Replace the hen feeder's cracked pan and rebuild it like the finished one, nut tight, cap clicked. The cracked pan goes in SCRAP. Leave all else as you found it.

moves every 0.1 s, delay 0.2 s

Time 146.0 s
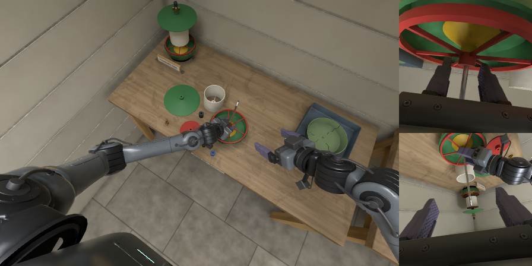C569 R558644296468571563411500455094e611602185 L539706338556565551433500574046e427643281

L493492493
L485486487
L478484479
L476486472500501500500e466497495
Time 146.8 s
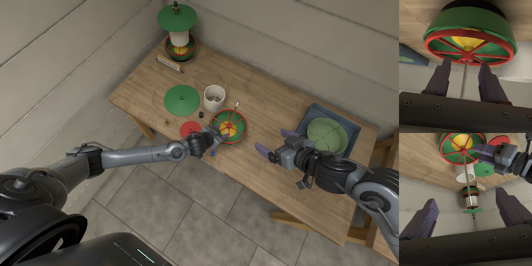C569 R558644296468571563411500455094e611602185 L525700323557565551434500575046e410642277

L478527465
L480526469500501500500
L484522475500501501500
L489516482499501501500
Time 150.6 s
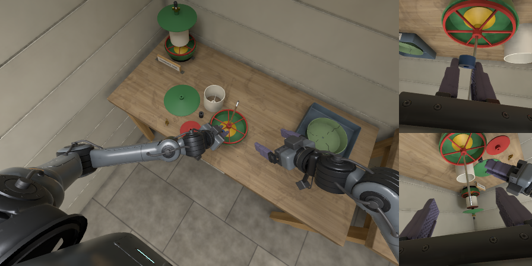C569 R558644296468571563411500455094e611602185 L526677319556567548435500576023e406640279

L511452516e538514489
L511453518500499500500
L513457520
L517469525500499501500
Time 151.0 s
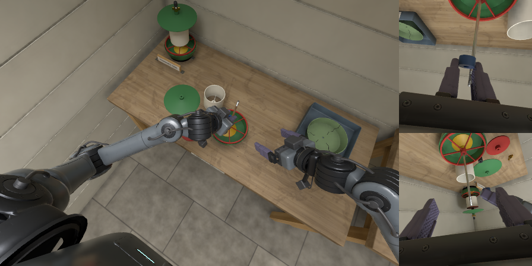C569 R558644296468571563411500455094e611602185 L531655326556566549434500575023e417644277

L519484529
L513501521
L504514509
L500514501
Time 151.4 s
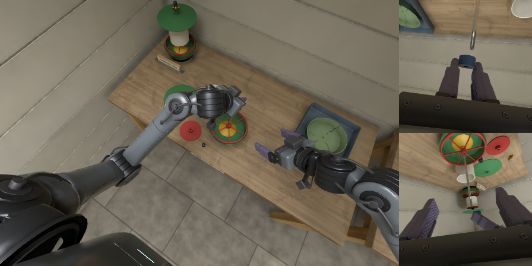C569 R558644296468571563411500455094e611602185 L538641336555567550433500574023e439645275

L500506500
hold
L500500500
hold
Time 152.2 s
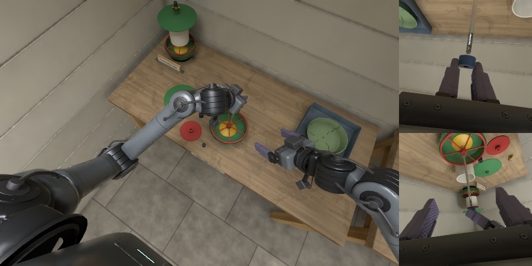C569 R558644296468571563411500455094e611602185 L539646339555567550433500574023e435644279

L499508500
L500503500
hold
hold
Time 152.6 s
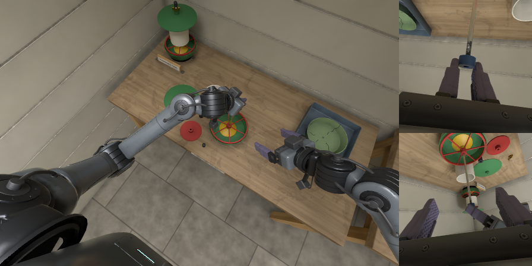C569 R558644296468571563411500455094e611602185 L539649339555567550433500574023e432643280

L500506500
L499512499
L499513499
L500511500
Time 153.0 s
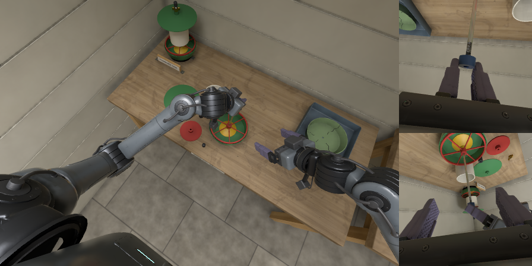C569 R558644296468571563411500455094e611602185 L539651339555567550433500574023e431643280

L501507501
L501504500
L499502500
L498501500
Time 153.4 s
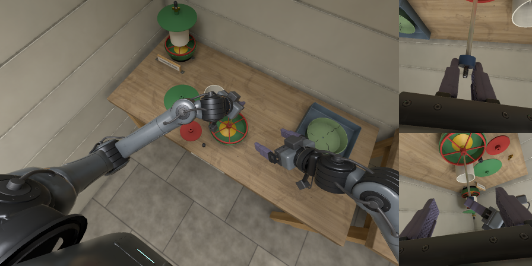C569 R558644296468571563411500455094e611602185 L539655339555567550433500574023e428642281

L499501499
L501501499
L501503499
L500505500
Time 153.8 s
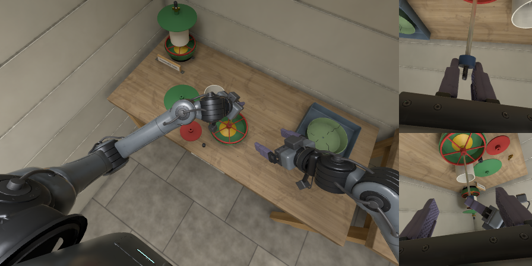C569 R558644296468571563411500455094e611602185 L539656339555567550433500574023e427642281

L500504500
hold
L500500500
hold
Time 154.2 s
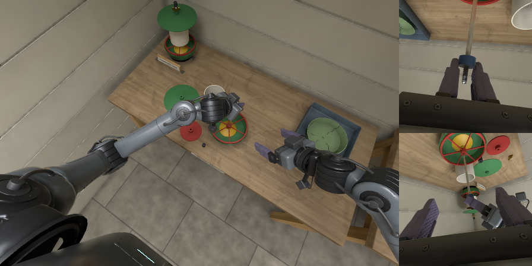C569 R558644296468571563411500455094e611602185 L539657339555567550433500574023e427642282

L500502500
L500514500
L500527500
L500538500e488496505
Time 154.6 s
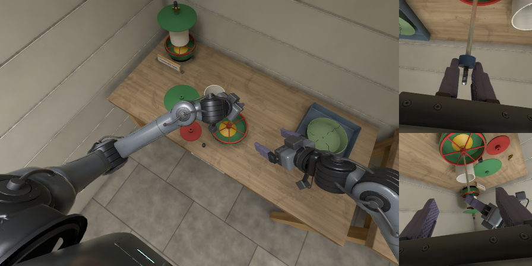C569 R558644296468571563411500455094e611602185 L539658339555567550433500574023e427642282

L500544500
L499547500
L500547499
L500546499
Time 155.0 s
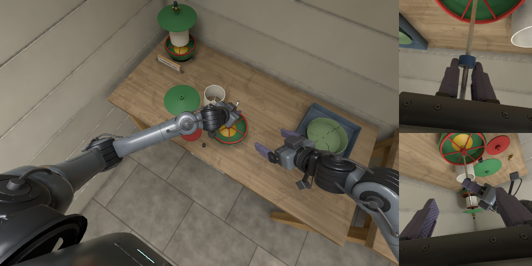C569 R558644296468571563411500455094e611602185 L539676339555567550433500574023e423641283

L500543500
L500536500
L499527500
L500519499
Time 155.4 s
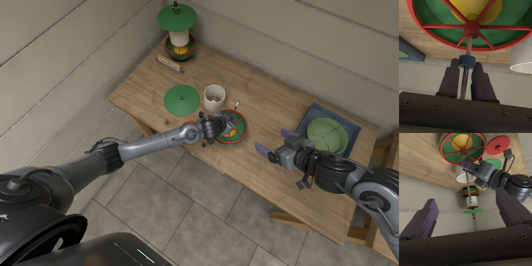C569 R558644296468571563411500455094e611602185 L539695339555567550433500574023e424642281

L500512500
L500506500
hold
hold
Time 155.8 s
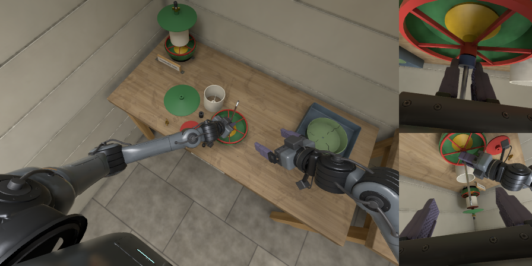C569 R558644296468571563411500455094e611602185 L539703339555567550433500574023e427643280

L500500500500500500519
hold
hold
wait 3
L499498499
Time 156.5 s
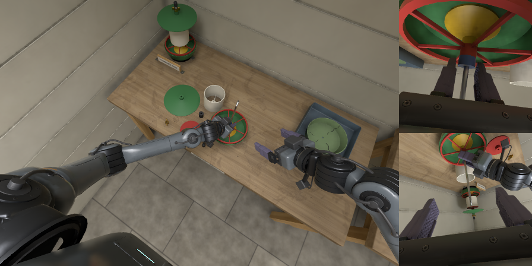C569 R558644296468571563411500455094e611602185 L539703339555567550433500574039e427643279

L492491493e487498501
L483485488
L472483492499498500500
L465485502498496501500
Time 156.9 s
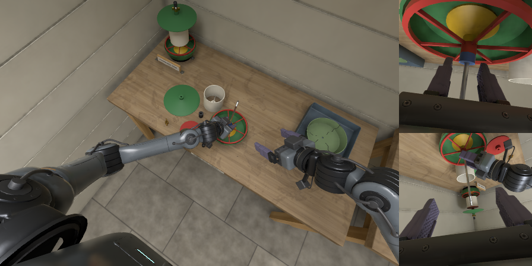C569 R558644296468571563411500455094e611602185 L537700337555567550433500574042e424643280

L464491521498494502500
L467496538498493502500
L474498548498493502500
L480499551498493502500e507493516
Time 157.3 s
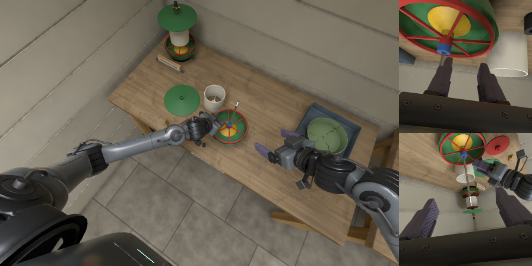C569 R558644296468571563411500455094e611602185 L522695341550569552428500570042e412641279

L484500553498492501500e513493518
L486500553498492501500e517493518
L487500551498493502500
L488499548498493502500
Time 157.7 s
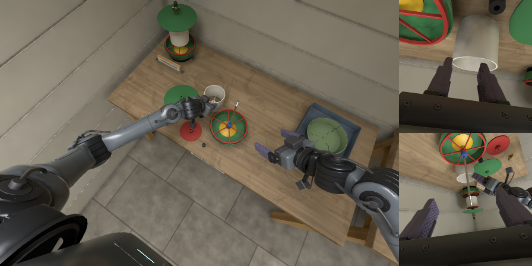C569 R558644296468571563411500455094e611602185 L513695364543572555421501561042e414638285

L490499538498494501500
L493499526499496501500
L496500513
hold
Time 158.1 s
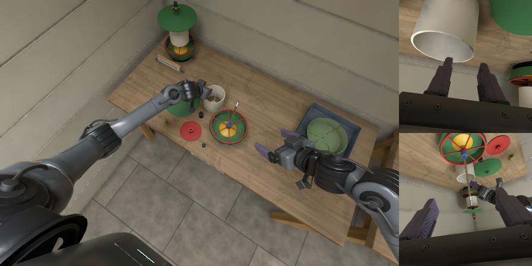C569 R558644296468571563411500455094e611602185 L509695383536574557415501553042e423635292

hold
L500500500
hold
Le505506493
Le511512485
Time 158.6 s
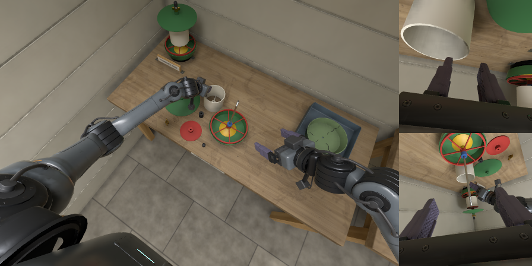C569 R558644296468571563411500455094e611602185 L508695385535574557415500553042e425634294

Le515515481
Le517514481
Le518512481
Le519510482
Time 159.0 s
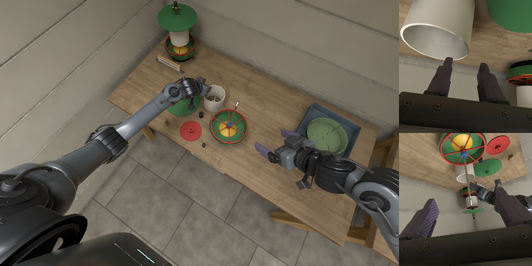C569 R558644296468571563411500455094e611602185 L508695385535574557415500553042e429638289

Le520509482
Le515506488
L500500500
hold
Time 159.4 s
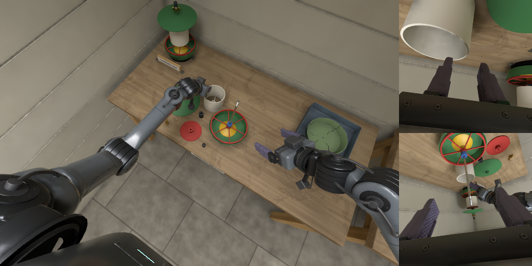C569 R558644296468571563411500455094e611602185 L508695385535574557415500553042e437643281

hold
hold
L502509503
L503517506
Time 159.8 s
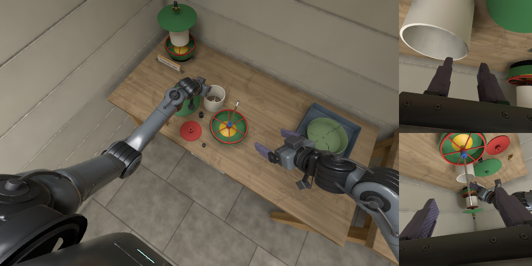C569 R558644296468571563411500455094e611602185 L508695385535574557415500553042e438643279

L504518506
L503515505
L502514504
L502511503
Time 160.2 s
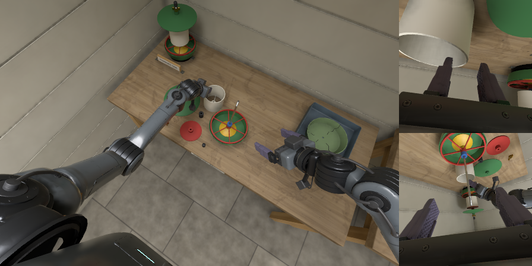C569 R558644296468571563411500455094e611602185 L509700387535574557415500553042e441642282

L501507502
hold
hold
hold
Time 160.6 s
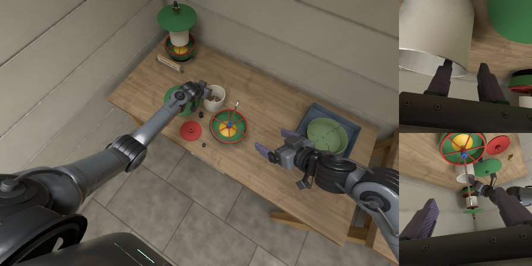C569 R558644296468571563411500455094e611602185 L510705388535574557415500553042e443640284

L500500499500500500460
L500500500500500500460
L500500500500500500460
hold
L500500500500500500465
hold
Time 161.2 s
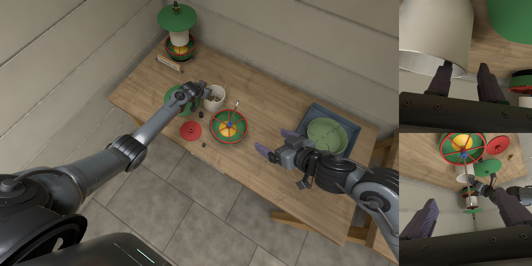C569 R558644296468571563411500455094e611602185 L510705388535574557415500553035e443640284

hold
hold
Le505501497
L501500500e513502492
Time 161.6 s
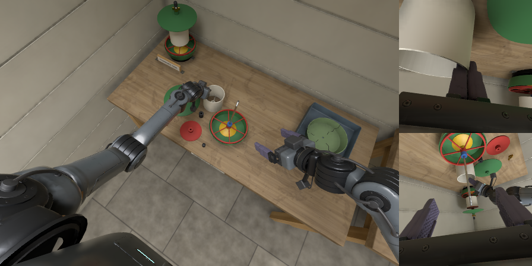C569 R558644296468571563411500455094e611602185 L510705388535574557415500553006e443640284

Le518502489
Le520502488
Le520501489
Le520499490
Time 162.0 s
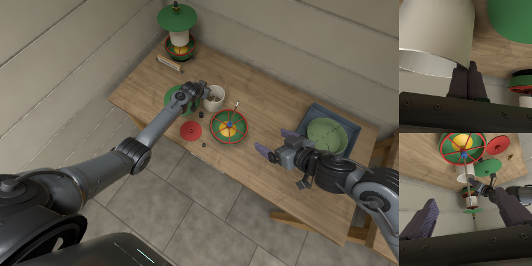C569 R558644296468571563411500455094e611602185 L510705388535574557415500553006e448641281

L500499500e520498491
L500490500e514499491
L501476500
L503463498500501500500
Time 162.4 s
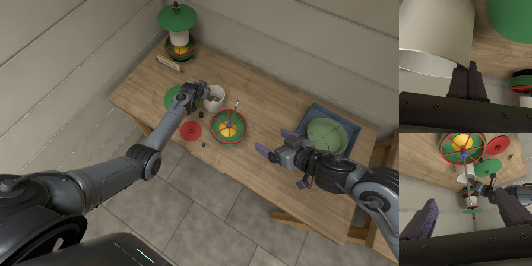C569 R558644296468571563411500455094e611602185 L510705388535574557415500553006e456641277

L506455497500502500500
L510451496500503500500
L512449494500504500500
L512448494500504500500
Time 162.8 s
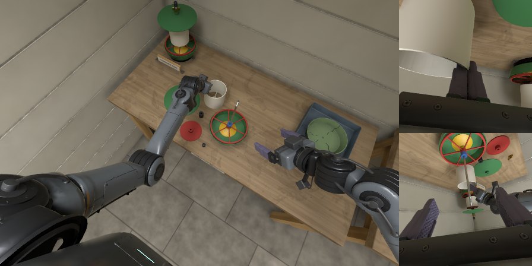C569 R558644296468571563411500455094e611602185 L511691387536574556416500554006e458642273

L512448494499504500500
L512448494499504499500
L513448495500504499500
L513448494500504500500
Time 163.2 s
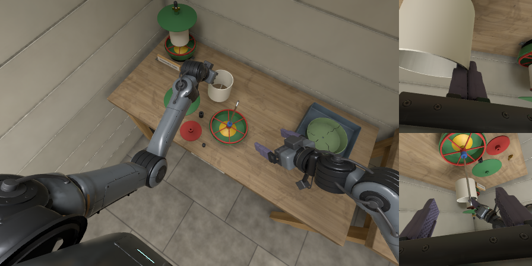C569 R558644296468571563411500455094e611602185 L516668384539575554419500559006e460641272

L512448494500504500500
L512448494500504500500
L512449492500504500500
L512453483500505500500
